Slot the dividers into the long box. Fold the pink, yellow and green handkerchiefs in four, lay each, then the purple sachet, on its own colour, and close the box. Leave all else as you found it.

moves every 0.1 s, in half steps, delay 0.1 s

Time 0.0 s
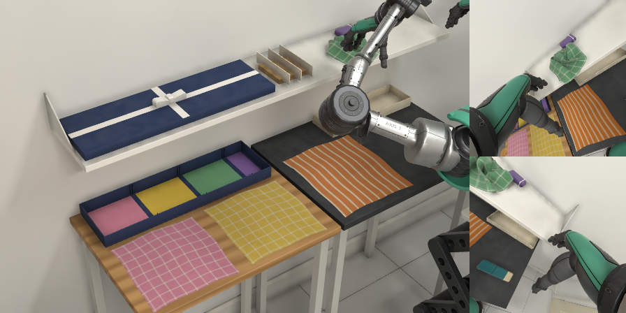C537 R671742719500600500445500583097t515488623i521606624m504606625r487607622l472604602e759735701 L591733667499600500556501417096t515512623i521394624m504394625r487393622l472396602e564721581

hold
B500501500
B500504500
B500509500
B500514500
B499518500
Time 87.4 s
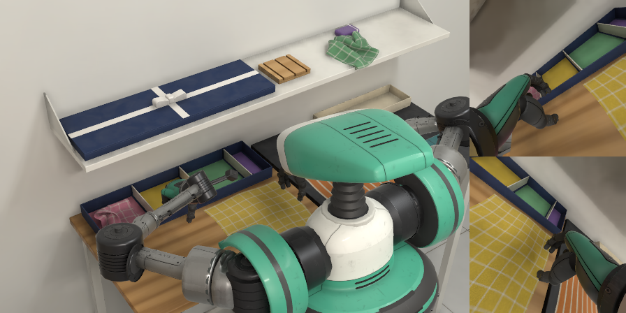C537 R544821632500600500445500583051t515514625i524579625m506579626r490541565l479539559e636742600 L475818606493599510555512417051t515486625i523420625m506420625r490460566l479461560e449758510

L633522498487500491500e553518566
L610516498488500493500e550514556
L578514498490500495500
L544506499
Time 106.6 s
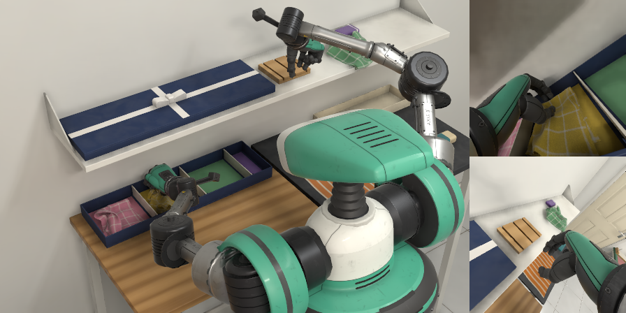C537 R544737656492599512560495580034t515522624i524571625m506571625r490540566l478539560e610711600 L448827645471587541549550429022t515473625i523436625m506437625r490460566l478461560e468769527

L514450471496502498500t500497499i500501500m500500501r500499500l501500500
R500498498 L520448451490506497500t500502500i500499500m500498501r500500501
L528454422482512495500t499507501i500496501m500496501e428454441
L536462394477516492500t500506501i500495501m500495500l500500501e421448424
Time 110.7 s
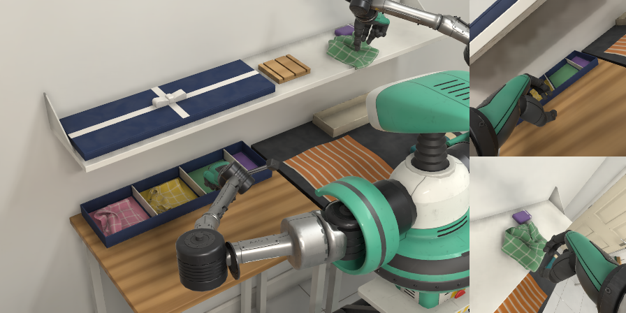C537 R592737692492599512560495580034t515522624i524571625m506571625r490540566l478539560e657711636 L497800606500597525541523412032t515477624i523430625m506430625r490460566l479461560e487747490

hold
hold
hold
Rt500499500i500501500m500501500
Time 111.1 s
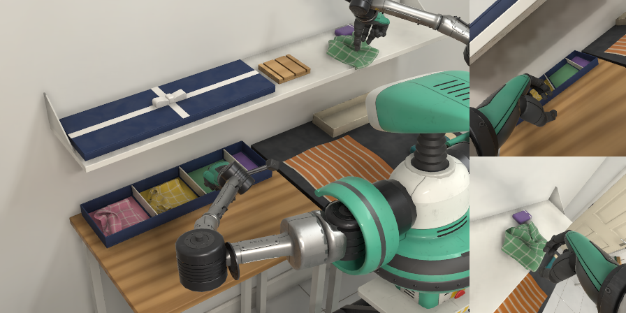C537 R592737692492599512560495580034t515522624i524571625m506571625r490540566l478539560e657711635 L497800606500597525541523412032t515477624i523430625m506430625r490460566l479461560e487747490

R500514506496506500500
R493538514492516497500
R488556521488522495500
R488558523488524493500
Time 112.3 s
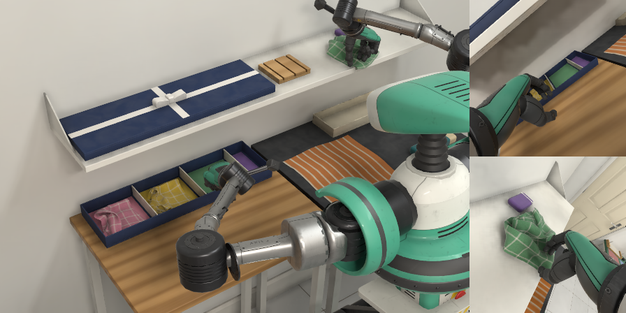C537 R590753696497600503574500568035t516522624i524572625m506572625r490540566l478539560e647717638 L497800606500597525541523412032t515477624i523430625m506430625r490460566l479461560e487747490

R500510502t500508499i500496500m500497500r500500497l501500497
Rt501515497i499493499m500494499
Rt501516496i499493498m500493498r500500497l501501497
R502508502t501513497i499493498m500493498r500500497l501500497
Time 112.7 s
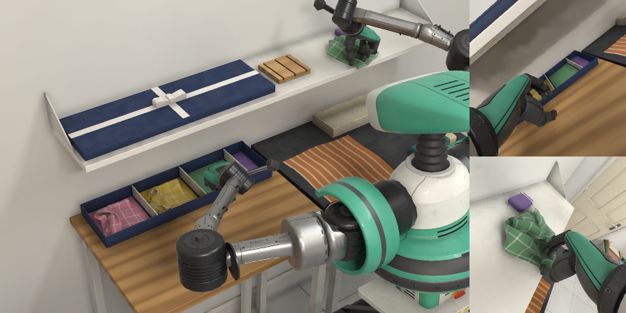C537 R590753696498600503574499568014t516536621i523565624m506565623r490540563l479540557e647717638 L497800606500597525541523412032t515477624i523430625m506430625r490460566l479461560e487747490

Ri500495499
Ri500496500m500497500r500500497l500500498
Rt500503500i500497500m500497500r500501497l500500498
Rt500503500i500497500m500497500l500500498
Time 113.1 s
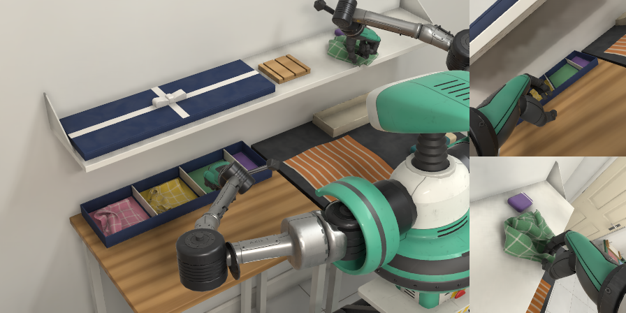C537 R590753696498600503574499568005t517541620i523561623m506561622r490540560l479540554e647717638 L497800606500597525541523412032t515477624i523430625m506430625r490460566l479461560e487747490

Rt500504499i500497500m500497500r500501497l500501498
Ri500497500m499497500l500501498
Rt500503499i500497500m499497500r500501498
Rt500504499i500497500l500501499
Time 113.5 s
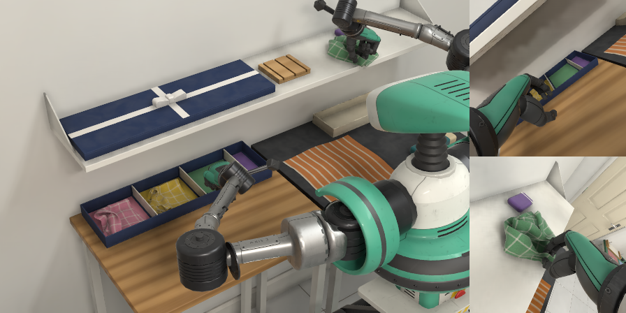C537 R590753696498600503574499568000t517543620i523558623m506558623r490541557l478540552e647717638 L497800606500597525541523412032t515477624i523430625m506430625r490460566l479461560e487747490

Ri500497500m500497500r500501499
Rt500505499i499496500r499501499l500501499
Rm500496499
Rt500507498i499495499
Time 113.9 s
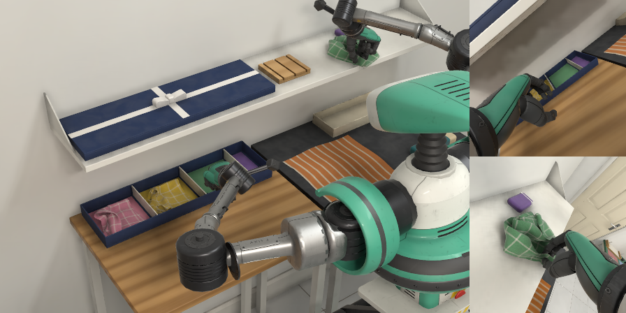C537 R590753696498600504574499568000t516543621i523557624m506557623r490542556l478542551e647717638 L497800606500597525541523412032t515477624i523430625m506430625r490460566l479461560e487747490

Rm500496499r500501500
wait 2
R498504500t501508497i499494498
R500494500m500496498e498486494
R500482498500496500500e499478492
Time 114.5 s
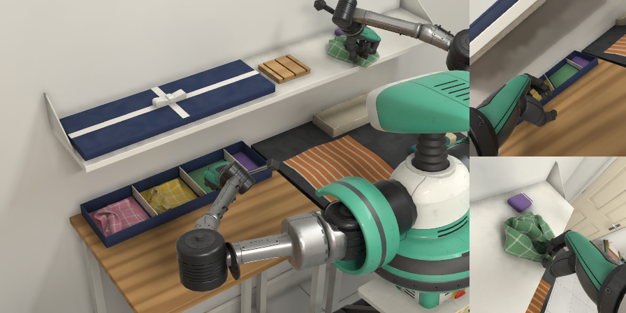C537 R590753696498600503573499568000t516543621i523557624m506556623r490543556l478542551e647716638 L497800606500597525541523412032t515477624i523430625m506430625r490460566l479461560e487747490

R502464496500492500500e507472486
R507448492500490502500e509464483
R507448492502490502500e513468483
R504470496 Le500512496
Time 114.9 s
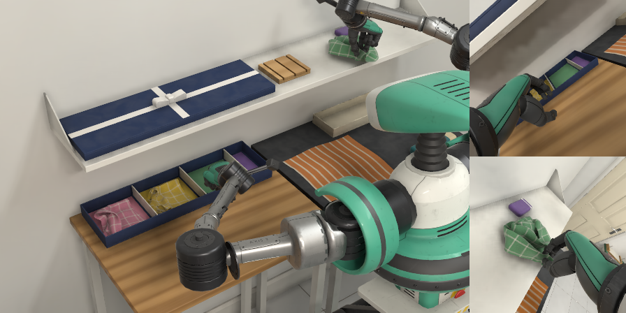C537 R591744695497600504569500573000t516543621i523557624m506556623r490543556l478542551e649710635 L497800606500597525541523412032t515477624i523430625m506430625r490460566l479461560e487747490

Le502522496
Le502526496
Le502522494
R500500498 Le502522496
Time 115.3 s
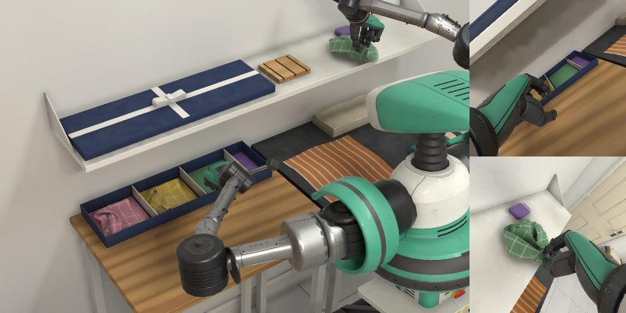C537 R591744695497600504569499573000t516543621i523557624m506556623r490543556l478542551e649709635 L497800606500597524541522412032t515477624i523430625m506430625r490460566l479461560e488751489

Le504524498
hold
Le504524498
Le504528496
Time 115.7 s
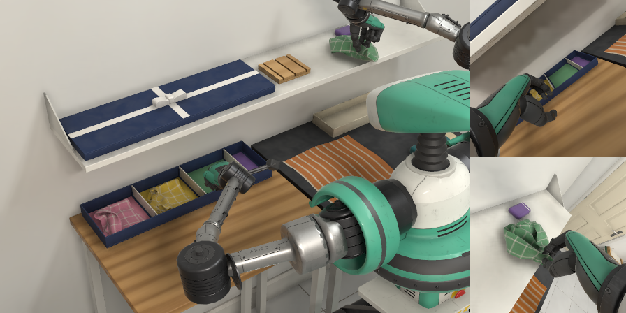C537 R591744695497600504569499573000t516543621i523557624m506556623r490543556l478542551e649709635 L497800606500597525541523412032t515477624i523430625m506430625r490460566l479461560e488755489

Le506532496
Le506530498
Le508534499
Le510538499
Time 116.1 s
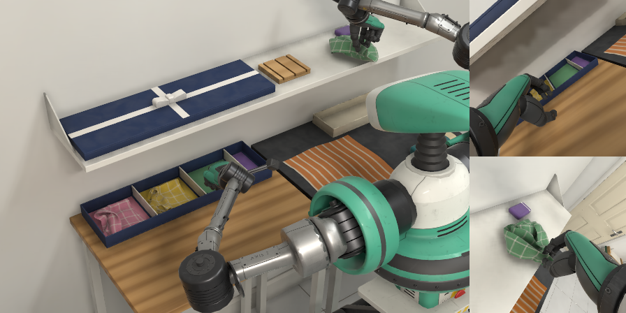C537 R591743695497600504569499573000t516543621i523557624m506556623r490543556l478542551e649709635 L497800606500597525541522412032t515477624i523430625m506430625r490460566l479461560e490762488

Le512542499
Le514546501
Le518554503
Le524560506
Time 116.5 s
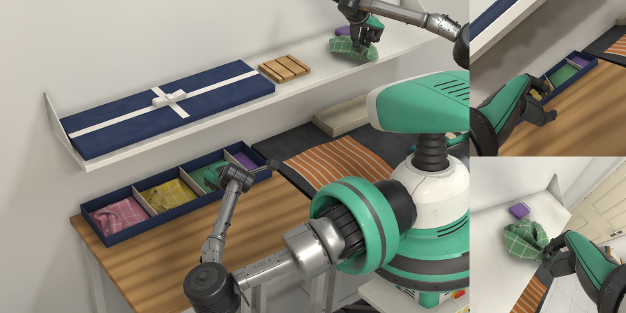C537 R591744695497600504569499573000t516543621i523557624m506556623r490543556l478542551e649709635 L497800606500597525541522412032t515477624i523430625m506430625r490460566l479461560e493771489

R502486494500496502500 L500500498502498498500e524552504
R505458486502488502500 L502496498505498492500e514528495
R506438474502480504500 L508494497509498483500
R505434462502476504500 L517488493514496469500
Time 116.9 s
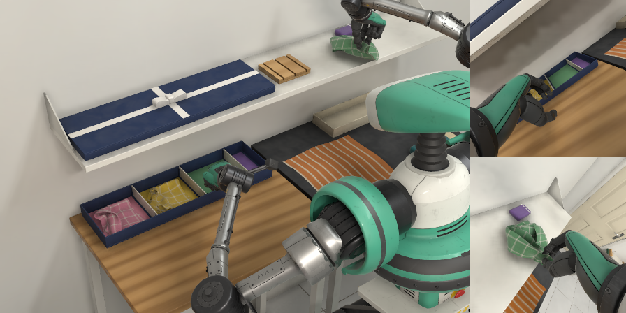C537 R591737693495600504563500578000t516543621i523557624m506556623r490543556l478542551e652707633 L498800606505596528543523413032t515477624i523430625m506430625r490460566l479461560e496778488

R502446450502474504500 L523486492521494455500
R500458442504474504500 L529484490528494444500
R499468438504474504500 L533484490533492434500
R499474434502474504500 L537482489535490428500
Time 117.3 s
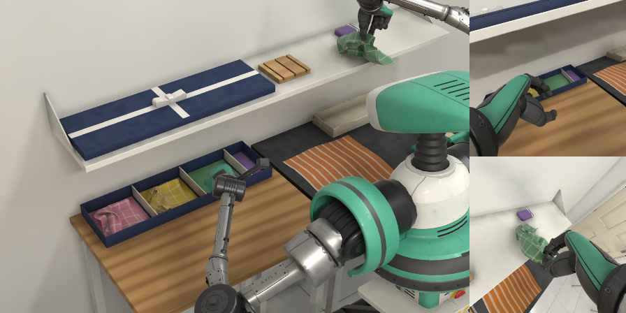C537 R592727680490599506546499589000t516543621i523557624m506556623r490543556l478542551e661705631 L506796605541577549557520420032t515477624i523430625m506430625r490460566l479461560e499776478

R497476432502472504500 L539484489535490426500
R497476432502472504500 L539484489535490426500e563558463
R491480431502472504500 L537486491535492430500e572570473
R481488430502470504500 L535488493531492438500
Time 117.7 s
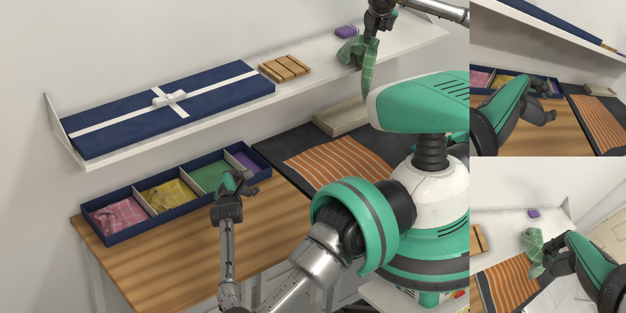C537 R590723666486599505528499596000t516543621i523557624m506556623r490543556l478542551e669704629 L515791604566534567568508428032t515477624i523430625m506430625r490460566l479461560e511786471

R467498431502466504500 L529494494526494450500
R451510432502462506500e506498496 L522494496519496463500
R437522431504460506500 L514496499512496475500
R423532430503458508500
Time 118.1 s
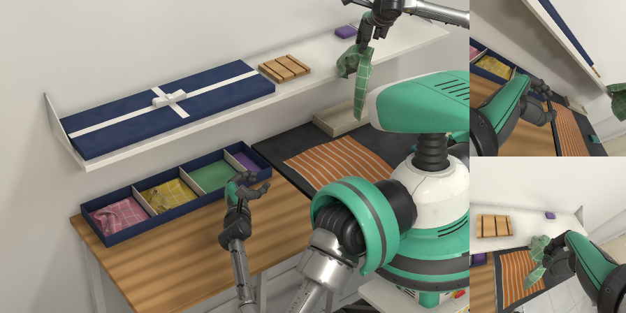C537 R580725651481598504501496600000t516543621i523557624m506556623r490543556l478542551e670704628 L519789603569510572572500430032t515477624i523430625m506430625r490460566l479461560e521794469

R413538431503458508500 L504500500502500496500
R414538436504460506500
R420534442504466506500
R429528451502474506500
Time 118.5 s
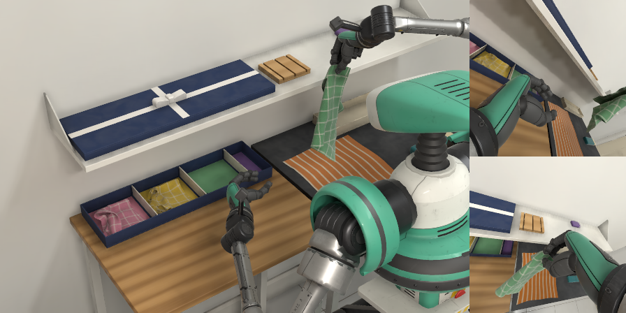C537 R565732640477597502478493597000t516543621i523557624m506556623r490543556l478542551e664705631 L519789603569509571572500430032t515477624i523430625m506430625r490460566l479461560e523795470

R441520458500482504500
R450516466500490502500
R460512475
R469508480
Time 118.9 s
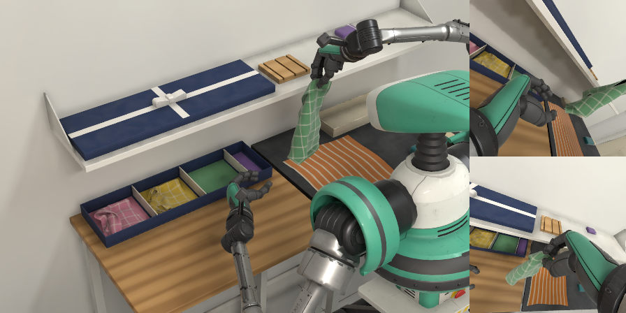C537 R554736632476597500470493595000t516543621i523557624m506556623r490543556l478542551e655704631 L520789603569509571572500430032t515477624i523430625m506430625r490460566l479461560e523795470

R479504484500500502500
R485502489
hold
R496500498
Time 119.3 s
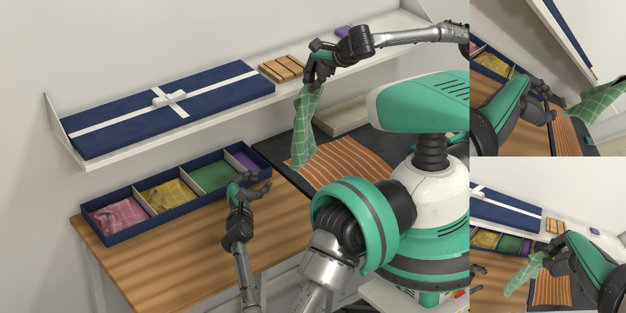C537 R551736630475597500470493595000t516543621i523557624m506556623r490543556l478542551e652703631 L520789603569509571572500430032t515477624i523430625m506430625r490460566l479461560e523795470

hold
hold
hold
hold
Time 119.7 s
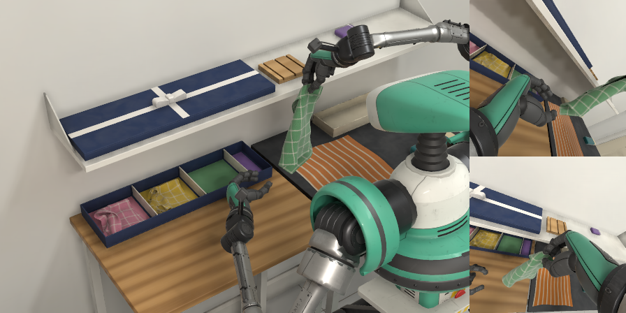C537 R551736630475597500470493595000t516543621i523557624m506556623r490543556l478542551e651703631 L520789603569509571572500430032t515477624i523430625m506430625r490460566l479461560e523795470

hold
hold
hold
hold
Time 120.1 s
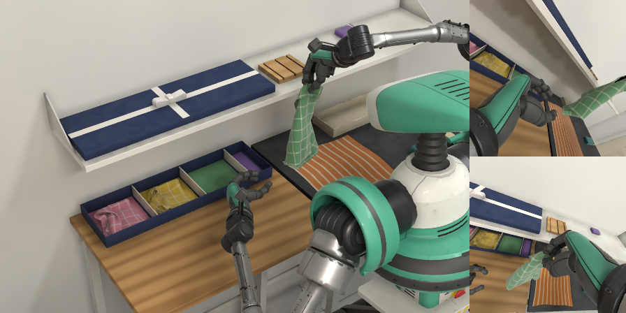C537 R551736630475597500470493595000t516543621i523557624m506556623r490543556l478542551e651703631 L520789603569509571572500430032t515477624i523430625m506430625r490460566l479461560e523795470

hold
hold
hold
hold
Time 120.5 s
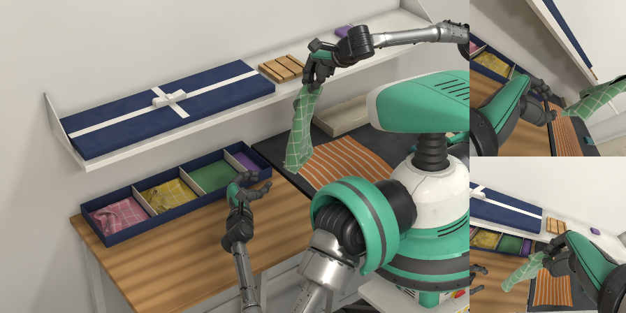C537 R551736630475597500470493595000t516543621i523557624m506556623r490543556l478542551e651703631 L520789603569509571572500430032t515477624i523430625m506430625r490460566l479461560e523795470

hold
hold
hold
hold
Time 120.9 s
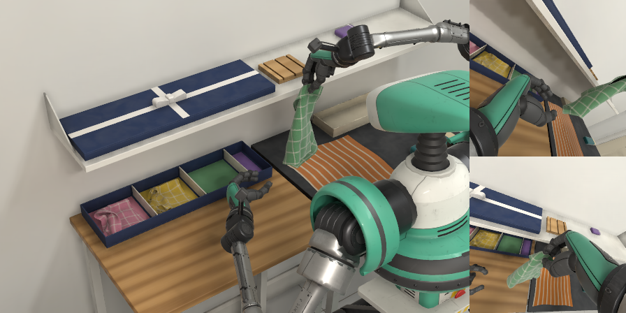C537 R551736630475597500470493595000t516543621i523557624m506556623r490543556l478542551e651703631 L520789603569509571572500430032t515477624i523430625m506430625r490460566l479461560e523795470

hold
hold
hold
hold
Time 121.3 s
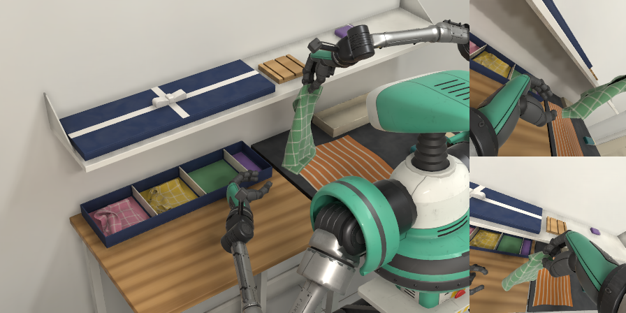C537 R551736630475597500470493595000t516543621i523557624m506556623r490543556l478542551e651703631 L520789603569509571572500430032t515477624i523430625m506430625r490460566l479461560e523795470

hold
hold
hold
hold
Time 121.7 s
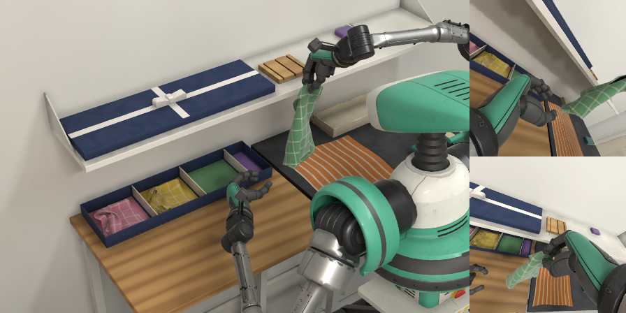C537 R551736630475597500470493595000t516543621i523557624m506556623r490543556l478542551e651703631 L520789603569509571572500430032t515477624i523430625m506430625r490460566l479461560e523795470

hold
hold
hold
hold
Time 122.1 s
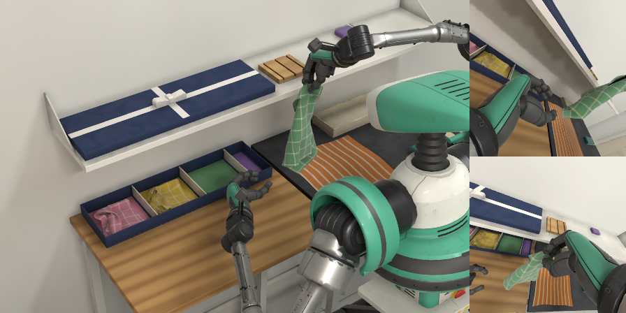C537 R551736630475597500470493595000t516543621i523557624m506556623r490543556l478542551e651703631 L520789603569509571572500430032t515477624i523430625m506430625r490460566l479461560e523795470

hold
hold
hold
hold
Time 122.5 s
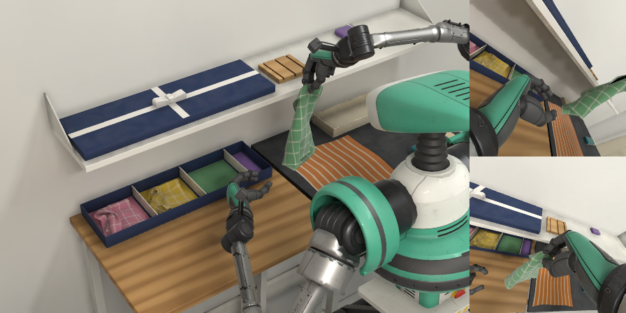C537 R551736630475597500470493595000t516543621i523557624m506556623r490543556l478542551e651703631 L520789603569509571572500430032t515477624i523430625m506430625r490460566l479461560e523795470

hold
hold
hold
hold
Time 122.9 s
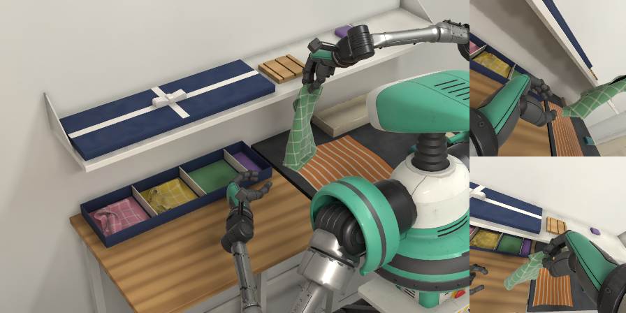C537 R551736630475597500470493595000t516543621i523557624m506556623r490543556l478542551e651703631 L520789603569509571572500430032t515477624i523430625m506430625r490460566l479461560e523795470

hold
hold
hold
hold
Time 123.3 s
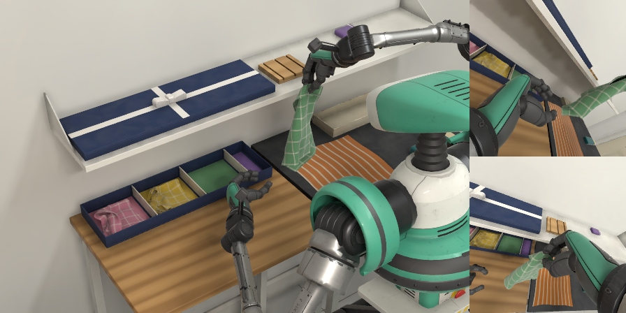C537 R551736630475597500470493595000t516543621i523557624m506556623r490543556l478542551e651703631 L520789603569509571572500430032t515477624i523430625m506430625r490460566l479461560e523795470

hold
hold
hold
hold
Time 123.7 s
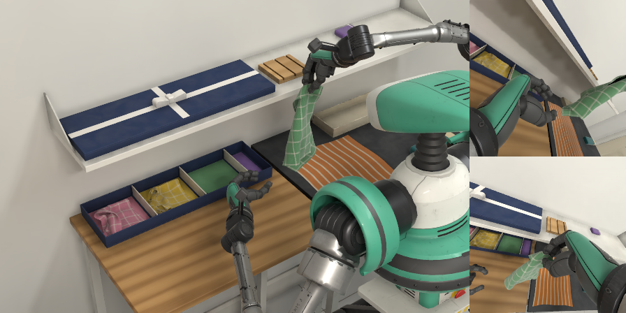C537 R551736630475597500470493595000t516543621i523557624m506556623r490543556l478542551e651703631 L520789603569509571572500430032t515477624i523430625m506430625r490460566l479461560e523795470

hold
R500500500500496500500 L500498502500502500500t500504500i500495500m500495500
R500502498500490500500 L500496504500504500500t500507500i500493500m500493500
R502506498500482500500 L497492508498508502500
R502508498500474500500 L497490514498512504500
R500510498500466500500 L495486518498518506500
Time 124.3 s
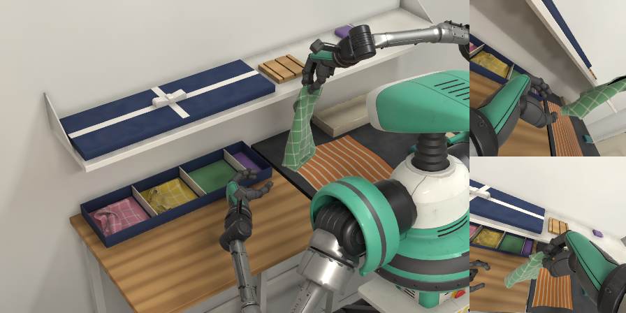C537 R551737629475597498462493592000t516543621i523557624m506556623r490543556l478542551e654705632 L519788604572510569569500427045t515483624i523424625m506423625r490460566l479461560e520796472

R500512496500458500500 L494484522495520508500
R500516494500450500500 L492480525495524510500
R501516492500446502500 L492480527495526510500
R500518494498444502500e531540514 L492480529495526510500
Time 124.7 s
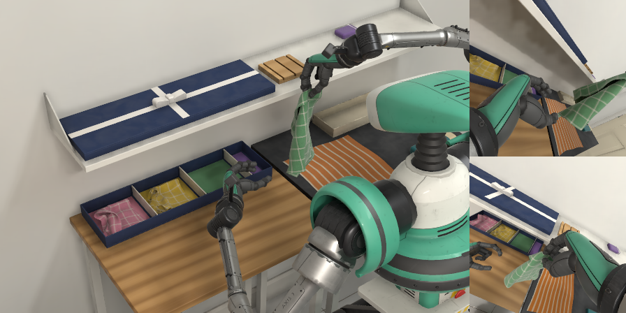C537 R551740628478597491436492576000t516543621i523557624m506556623r490543556l478542551e660713636 L518785608581516556557501418046t515484624i523423625m506423625r490460566l479461560e513795482

R500516494498444500500m500496499e521534512 L494480530495526510500
R500516494500444500500 L494478528495526510500
R501516492500444500500 L492478527495526510500
R501516492498448500500 L492480525495524508500
